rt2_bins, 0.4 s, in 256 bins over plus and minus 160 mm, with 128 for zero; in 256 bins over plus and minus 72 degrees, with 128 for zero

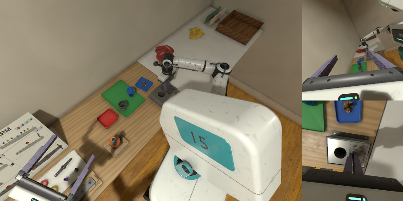R 354 -469 73, -10 2 -99, -19 -98 0, 5. L 420 163 435, 15 -99 -7, -94 -12 -33, 128. Base. Camera 155 143 961, 23 -46 -86, -86 -51 4

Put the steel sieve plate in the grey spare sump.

0 128 128 128 128 128 128 202 128 128 128 128 128 128 0 128 128 128
